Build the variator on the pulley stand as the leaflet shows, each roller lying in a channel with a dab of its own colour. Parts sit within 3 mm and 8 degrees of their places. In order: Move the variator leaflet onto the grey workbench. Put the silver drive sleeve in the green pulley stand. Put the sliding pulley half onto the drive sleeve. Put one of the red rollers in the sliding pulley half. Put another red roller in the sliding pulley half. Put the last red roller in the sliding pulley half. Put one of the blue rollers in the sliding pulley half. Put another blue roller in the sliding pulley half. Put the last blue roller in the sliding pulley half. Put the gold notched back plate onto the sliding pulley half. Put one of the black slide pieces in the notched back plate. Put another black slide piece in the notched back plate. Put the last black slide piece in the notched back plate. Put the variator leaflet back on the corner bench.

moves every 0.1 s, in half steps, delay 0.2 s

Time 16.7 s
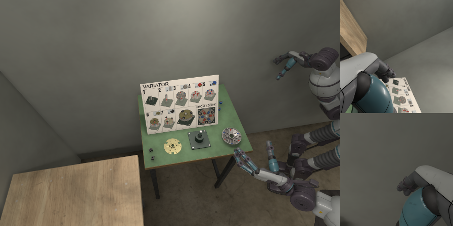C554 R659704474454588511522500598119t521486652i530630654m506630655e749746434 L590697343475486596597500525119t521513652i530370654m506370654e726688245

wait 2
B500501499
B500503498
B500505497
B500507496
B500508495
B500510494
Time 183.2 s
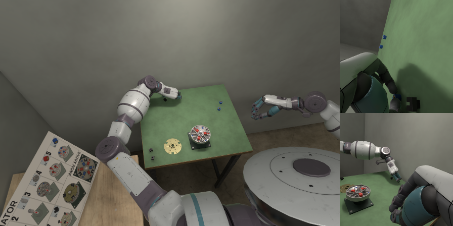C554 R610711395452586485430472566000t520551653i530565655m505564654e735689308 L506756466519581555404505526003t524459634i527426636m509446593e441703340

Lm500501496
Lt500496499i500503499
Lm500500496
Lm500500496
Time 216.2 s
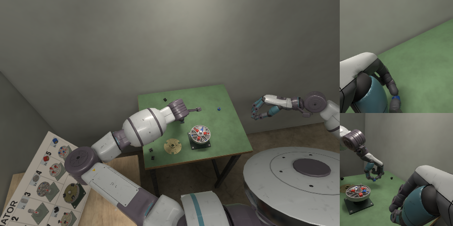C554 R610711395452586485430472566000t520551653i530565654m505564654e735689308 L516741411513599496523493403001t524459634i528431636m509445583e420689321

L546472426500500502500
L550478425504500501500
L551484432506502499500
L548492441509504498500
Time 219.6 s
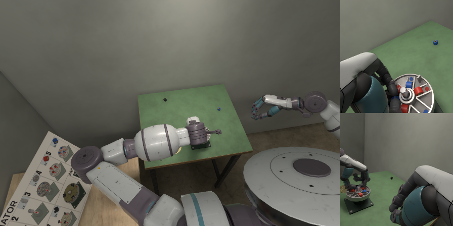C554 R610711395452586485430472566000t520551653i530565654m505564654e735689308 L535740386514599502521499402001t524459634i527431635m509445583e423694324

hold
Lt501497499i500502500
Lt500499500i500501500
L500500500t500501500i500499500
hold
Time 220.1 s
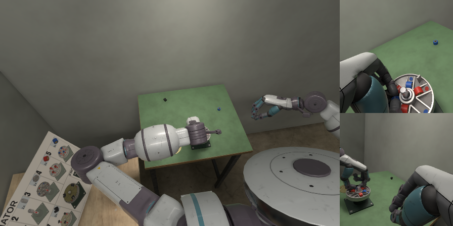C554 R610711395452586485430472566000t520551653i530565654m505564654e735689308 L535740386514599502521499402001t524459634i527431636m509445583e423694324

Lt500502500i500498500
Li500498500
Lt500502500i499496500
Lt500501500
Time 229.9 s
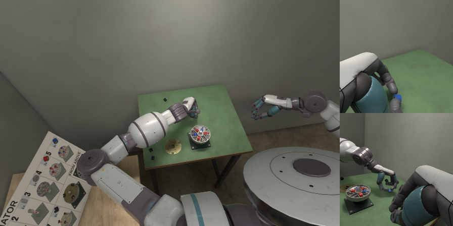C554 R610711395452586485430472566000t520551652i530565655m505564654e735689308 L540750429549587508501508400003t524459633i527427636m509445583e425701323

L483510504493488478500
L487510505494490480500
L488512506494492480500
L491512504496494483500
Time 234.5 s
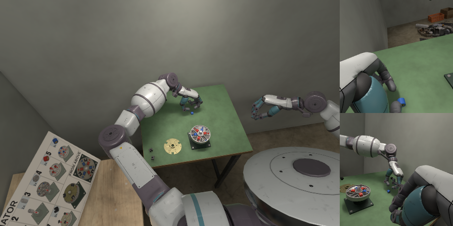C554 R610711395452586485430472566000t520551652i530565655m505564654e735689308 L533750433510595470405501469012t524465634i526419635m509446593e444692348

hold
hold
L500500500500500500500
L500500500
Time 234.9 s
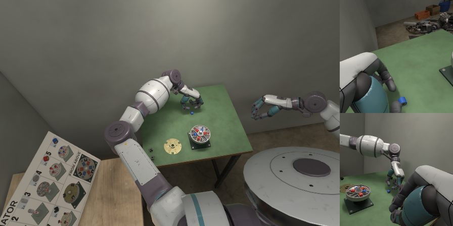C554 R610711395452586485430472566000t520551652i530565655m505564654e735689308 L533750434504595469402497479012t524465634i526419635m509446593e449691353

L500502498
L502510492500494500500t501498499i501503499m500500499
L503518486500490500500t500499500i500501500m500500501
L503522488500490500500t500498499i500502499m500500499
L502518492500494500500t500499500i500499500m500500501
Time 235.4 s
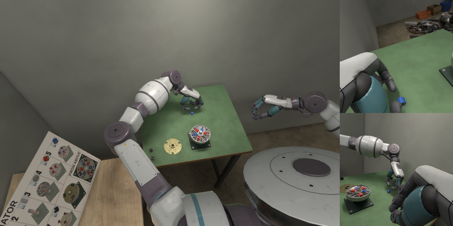C554 R610711395452586485430472566000t520551652i530565655m505564654e735689308 L534751433505595469403498477011t524464633i526421635m509446592e449692352

L500516498500496500500
L500512498
hold
L498502500t500501500
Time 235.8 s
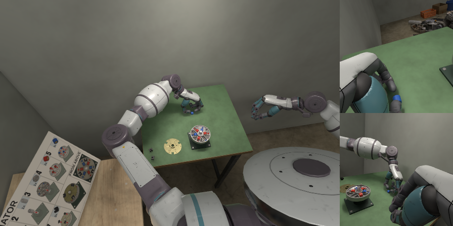C554 R610711395452586485430472566000t520551652i530565655m505564654e735689308 L534755431506595470404497473010t524463633i526420635m509446593e447694350

hold
hold
hold
L502500500t500496500i500503500
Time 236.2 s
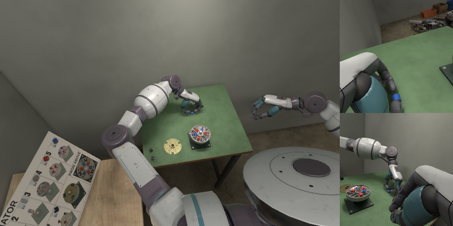C554 R610711395452586485430472566000t520551652i530565655m505564654e735689308 L534755431506595470404497473010t524464633i526420635m509446593e447694350

Lt500495500i500504500
L502500502i500504500
Lt500497500i500504500e502494502
Lt500498500i500504500
L500500500t500498500i500504501
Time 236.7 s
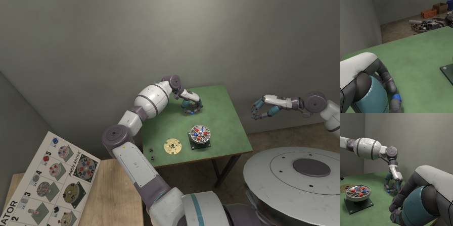C554 R610711395452586485430472566000t520551652i530565655m505564654e735689308 L534756431506595470404497473004t524459633i526424635m509446593e447694350

Lt500497500i500505500
Lt500496500i500505500
Lt500500499i500501499
Lt501498498i501503498m500500498
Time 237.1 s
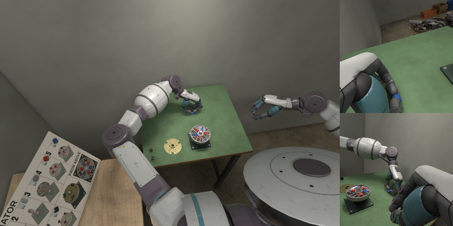C554 R610711395452586485430472566000t520551652i530565655m505564654e735689308 L534756431506595470404497473000t524457634i527428636m509446593e447694350

Lm500501496
Lt501497499
Li500503499m500500496
Lm500500496
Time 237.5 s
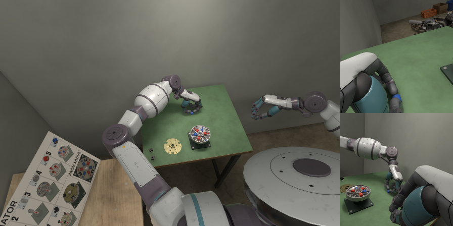C554 R610711395452586485430472566000t520551652i530565655m505564654e735689308 L534756431506595470404497473000t524458633i527429636m509446590e447694350

Lm500500496
hold
Lm500499497
hold
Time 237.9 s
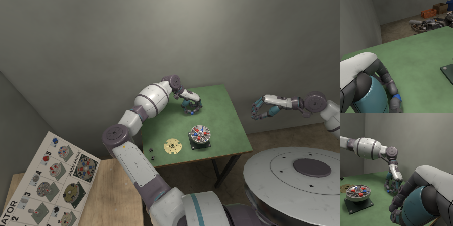C554 R610711395452586485430472566000t520551652i530565655m505564654e735689308 L534756431506595470404497473000t524458633i527429636m509446585e447694350

hold
L500494500
L500484498
L503474497
L504468493500498498500
L507462487501496496500
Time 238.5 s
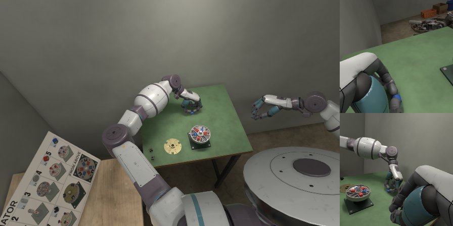C554 R610711395452586485430472566000t520551652i530565655m505564654e735689308 L534754431506595470404497473000t524458634i527429636m509445583e447693350

L509456479501496496500e476480486
L513452470503494497500
L515450460503492497500
L520452449503488495500
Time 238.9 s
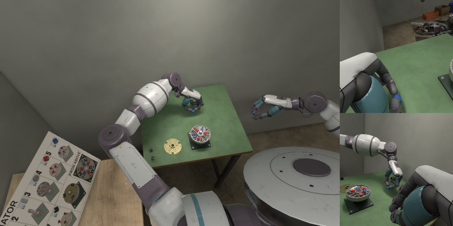C554 R610711395452586485430472566000t520551652i530565655m505564654e735689308 L536747429508595471404499471000t524458634i527429636m509445583e444691348

L522450439505486495500
L523454427507484495500e446478451
L524456415507482497500e443472446
L522466403508476500500e440470439
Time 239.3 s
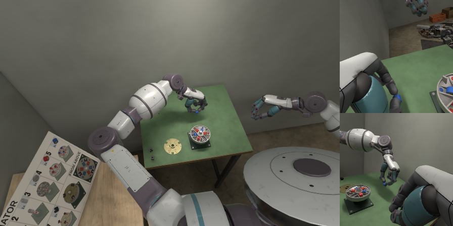C554 R610711395452586485430472566000t520551652i530565655m505564654e735689308 L540737420513596474407503463000t524458634i527429636m509445583e435687342

L520474394508472502500e443470436
L514486392509472506500e450472439
L511498400506474510500e464476453
L507514415504476511500e475488466
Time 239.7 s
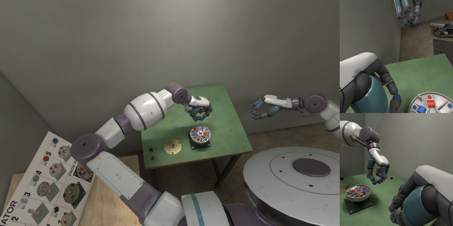C554 R610711395452586485430472566000t520551652i530565655m505564654e735689308 L544730402516597483414505449000t524458634i527429636m509445583e424681330

L502524437500480510500e486496478
L501532459498486508500
L501530478499492506500
L500520490
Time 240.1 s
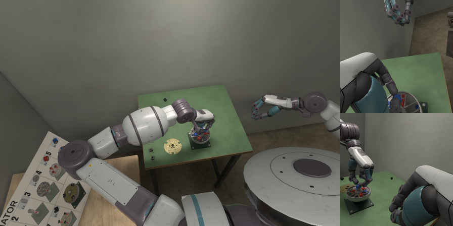C554 R610711395452586485430472566000t520551652i530565655m505564654e735689308 L546731384511599489424501436000t524458634i527429636m509445583e418678322

hold
hold
hold
L500506502500504500500
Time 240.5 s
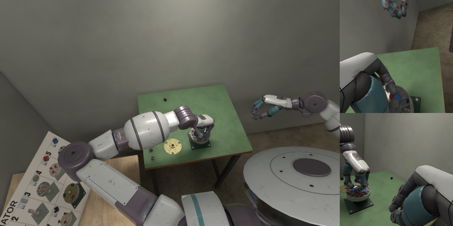C554 R610711395452586485430472566000t520551652i530565655m505564654e735689308 L546735381509599489426499433000t524458634i527429636m509445583e418679321

L500512502500506500500
L500514502
L500510500
L500506500
hold
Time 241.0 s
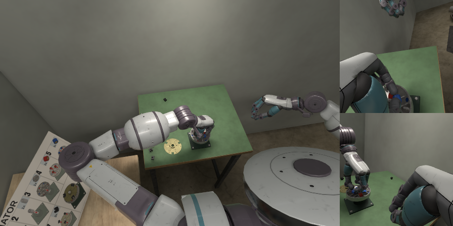C554 R610711395452586485430472566000t520551652i530565655m505564654e735689308 L546737382508599489424499435000t524458634i527429636m509445583e418680322

hold
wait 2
L498502500
L498504500
L500506500
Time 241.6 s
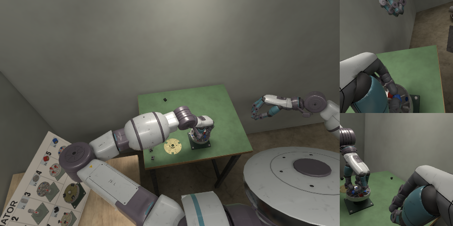C554 R610711395452586485430472566000t520551652i530565655m505564654e735689308 L546738382508599489424499435000t524458634i527429636m509445583e418680321

hold
L500504500
L500504500
hold
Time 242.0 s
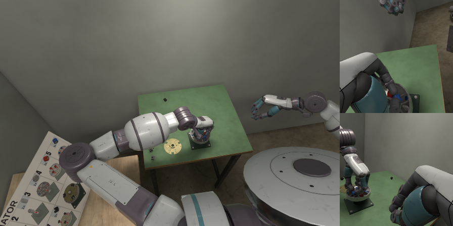C554 R610711395452586485430472566000t520551652i530565655m505564654e735689308 L546739382508599489424499435000t524458634i527429636m509445583e418681321

L502502500
hold
hold
hold
Lt500498499i500501499
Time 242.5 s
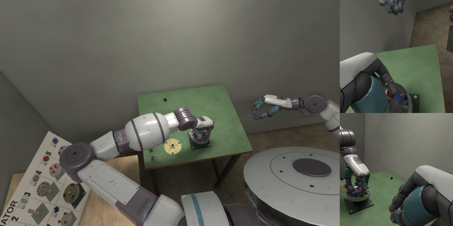C554 R610711395452586485430472566000t520551652i530565655m505564654e735689308 L546740382508599489424499435000t524458634i527429636m509445583e418681321

L500498502t499500500i500501500
Lt500501500i500499500
hold
Lt501502500i500498500
Lt500502500i499496500m500500504
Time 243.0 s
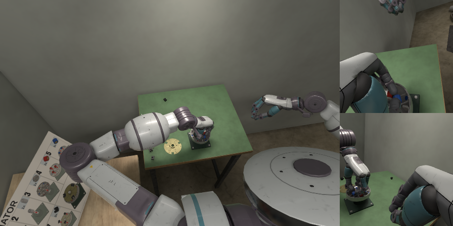C554 R610711395452586485430472566000t520551652i530565655m505564654e735689308 L546739382508599489424499435000t524458634i527429636m509445583e418681321

Lt500500499m500500507
Lt500499500m500500507
Lt500499500m500500505
L500498498m500500503
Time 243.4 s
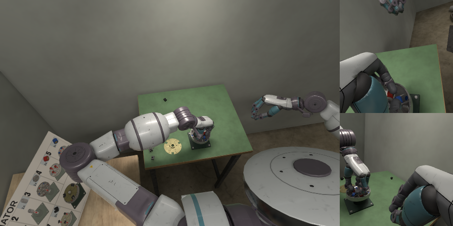C554 R610711395452586485430472566000t520551652i530565655m505564654e735689308 L546739382508599489424499435004t524460633i526425636m509446587e418681321

L500494498
L500488500
L500482502
L500476500
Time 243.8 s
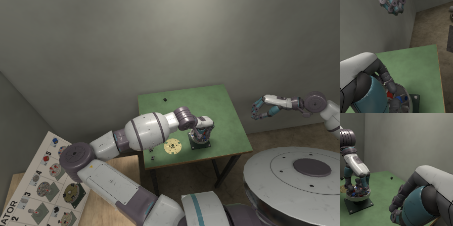C554 R610711395452586485430472566000t520551652i530565655m505564654e735689308 L546739382508599489424499435004t524459633i526424636m509446592e418681321

L500472500
L500470500
L500478500e499482504
L500488500
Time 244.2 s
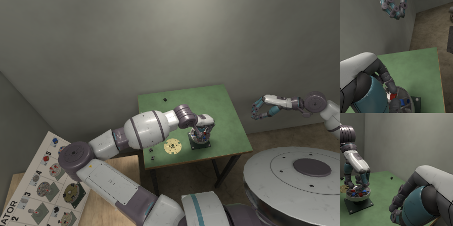C554 R610711395452586485430472566000t520551652i530565655m505564654e735689308 L546734382508599489424499435004t524459633i526424636m509446592e418679322

hold
hold
hold
L491484496502500498500t500501500i500499500
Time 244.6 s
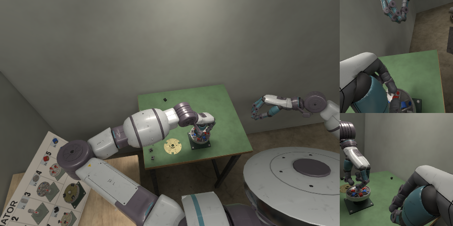C554 R610711395452586485430472566000t520551652i530565655m505564654e735689308 L546731382508599489424499435004t524459633i526424636m509446592e418677322

L477468493507496495500t500505500i500495500
L448466492512490492500t500508500i499492499
L419480494516484491500t500510500i499490499
L398498497518480494500
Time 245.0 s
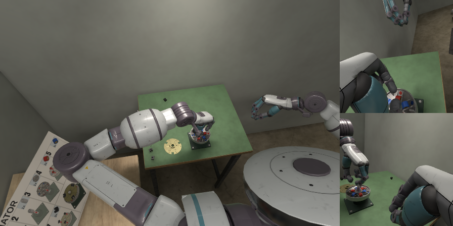C554 R610711395452586485430472566000t520551652i530565655m505564654e735689308 L543727381510599492425502434007t524461633i526422636m509446592e416676319

L390518495516478500500e450488376
L393536494509476506500
L399550491502474511500t500501500
L417562487495478513500
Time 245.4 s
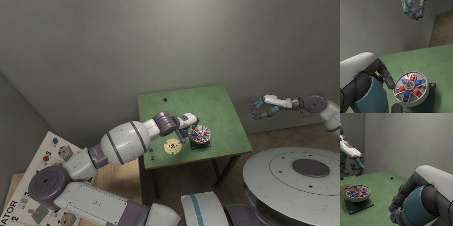C554 R610711395452586485430472566000t520551652i530565655m505564654e735689308 L523728381513599505435513425020t524470633i525413635m509446592e405674297

L436570485493482515500
L458570486491488512500
L474566488491492510500
L485552493
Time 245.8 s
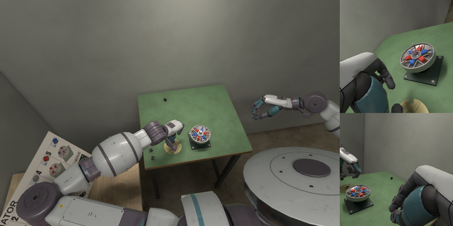C554 R610711395452586485430472566000t520551652i530565655m505564654e735689308 L506741378504600503446505416021t524470633i525413635m509446592e402674283

L493538494497498503500
L498520498
L500508498
hold
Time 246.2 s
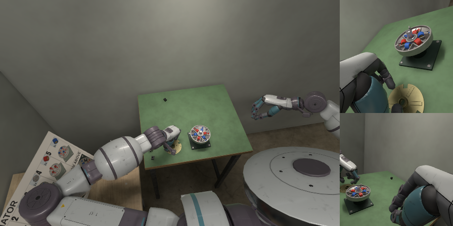C554 R610711395452586485430472566000t520551652i530565655m505564654e735689308 L503750376500600500449500414021t524470633i525413635m509446592e402677282

hold
L500512500
L500522502500500498500e502502502
L500528502e501500504
L500522502500498498500e498500500
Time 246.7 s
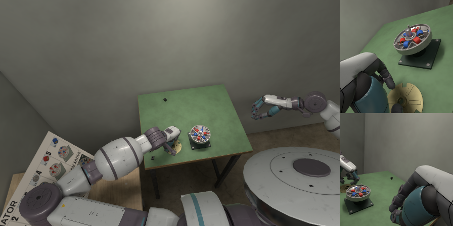C554 R610711395452586485430472566000t520551652i530565655m505564654e735689308 L503751376500600500449500414021t524470633i525413635m509446592e402678282

L500516500e500506500
L500512500
L500506500
L500502500
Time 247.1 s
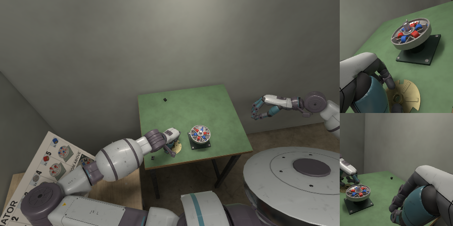C554 R610711395452586485430472566000t520551652i530565655m505564654e735689308 L503756376501600500449501414021t524470633i525413635m509446592e402678283

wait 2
Lt500496500i500503500
L500498500t500495500i500505500
hold
Li501505500
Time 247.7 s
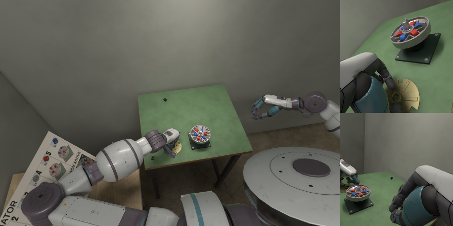C554 R610711395452586485430472566000t520551652i530565655m505564654e735689308 L503757376501600500449501414018t524469633i525414635m509446592e402679283

Li501505500
Lt500499500i501505500
Lt500498500i500505500
Lt500497500i500505500
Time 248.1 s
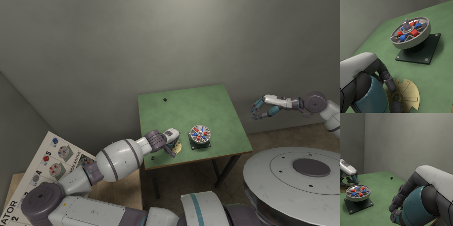C554 R610711395452586485430472566000t520551652i530565655m505564654e735689308 L503757376501600500449501414012t524465633i526421635m509446592e402679283

Lt500496500i500499500
Lt500500499i500501499
Lt500498498i500503498m500500496
hold
Lt500498499m500500496
Lt500497499i500504499m500500496
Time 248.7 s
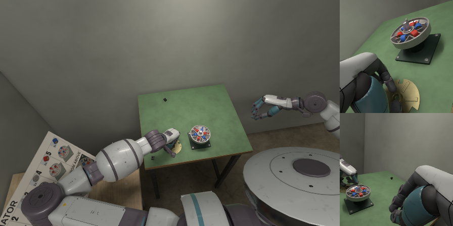C554 R610711395452586485430472566000t520551652i530565655m505564654e735689308 L503757376501600500449501414009t524463633i526423635m509445592e402679283

Lm500500496
Ri500499500 Lm500500496
Lm500500496
hold
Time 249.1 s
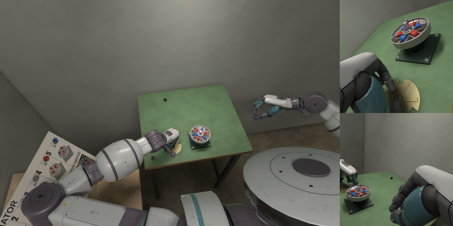C554 R610711395452586485430472566000t520551652i530565655m505564654e735689308 L503757376501600500449501414009t524464633i526424635m509445586e402679283

Ri500498499
L500500500m500499498
L500494500
L500486500
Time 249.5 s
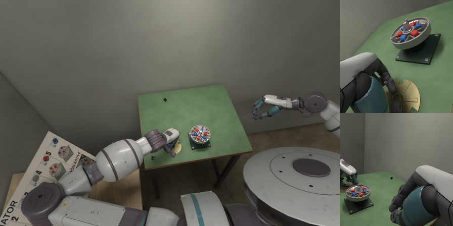C554 R610711395452586485430472566000t520551652i530565655m505564654e735689308 L503757376501600500449501414009t524464633i526424635m509445582e402679283

L502476500
L504470501500500498500
L504462501501500496500
L503454503499500494500
